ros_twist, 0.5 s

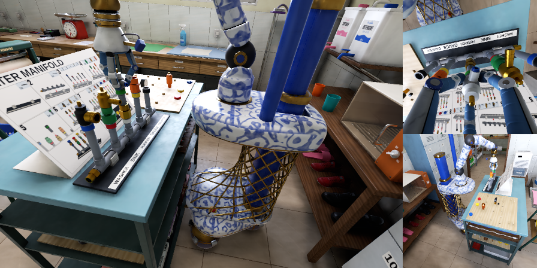R 412 258 1026, 2 -1 -100, 69 73 1, 24, tips 0 -18 146, 19 11 146, -18 10 146. Base. Camera 99 754 1235, 9 -81 -58, -99 -16 6

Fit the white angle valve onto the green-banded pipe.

twist: {linear: {x: 0.001, y: -0.002, z: -0.002}, angular: {x: 0.01, y: 0.00, z: 0.32}}
gripper: {position: 0.009}
thumb: {thumb_x: 0.000, thumb_y: 0.000, thumb_z: 0.000}
index: {index_x: 0.000, index_y: 0.000, index_z: 0.000}
middle: {middle_x: 0.000, middle_y: 0.000, middle_z: 0.000}
cmd_vel: {linear: {x: 0.000, y: 0.000}, angular: {z: 0.000}}
